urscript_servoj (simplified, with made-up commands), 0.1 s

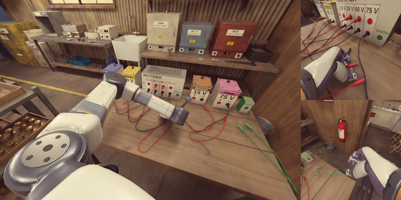R joints 113 66 -88 126 -115 95 -58, 525 -289 302, 42 28 -86, 55 -84 0, 22, tips 15 29 124, 21 65 126, 4 65 125, -12 66 122, -28 68 109. L joints 80 41 -106 108 -145 97 -12, 575 248 2, 50 -5 -86, -12 -99 -1, 10, tips 17 -29 106, 18 -65 108, 6 -44 74, -10 -40 66, -21 -39 60. Torso joints 664. Base. Head 39 41. Camera 116 53 544, 59 47 -66, 62 -78 0
right: servoj([1.9728, 1.1575, -1.5427, 2.1944, -2.0098, 1.6567, -1.0202])
right: rq_move(198)
right: set_thumb([0.015, 0.029, 0.124])
right: set_index([0.021, 0.065, 0.126])
right: set_middle([0.004, 0.065, 0.125])
right: set_ring([-0.012, 0.066, 0.122])
right: set_little([-0.028, 0.068, 0.109])
left: servoj([1.3881, 0.7169, -1.8502, 1.8848, -2.5275, 1.6966, -0.2026])
left: rq_move(227)
left: set_thumb([0.017, -0.029, 0.106])
left: set_index([0.018, -0.065, 0.108])
left: set_middle([0.006, -0.044, 0.074])
left: set_ring([-0.010, -0.040, 0.066])
left: set_little([-0.021, -0.039, 0.060])
set_torso([0.664])
set_base([0.000, 0.000, 0.0000])
set_head([0.6743, 0.7195])

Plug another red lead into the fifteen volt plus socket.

right: servoj([1.9725, 1.1580, -1.5429, 2.1941, -2.0100, 1.6558, -1.0206])
right: set_thumb([0.015, 0.028, 0.124])
right: set_little([-0.027, 0.068, 0.109])
left: servoj([1.3784, 0.7145, -1.8546, 1.8789, -2.5369, 1.6906, -0.1963])
left: rq_move(243)
left: set_thumb([0.017, -0.033, 0.106])
left: set_index([0.018, -0.060, 0.108])
left: set_middle([0.006, -0.044, 0.073])
set_base([0.000, 0.000, -0.0004])
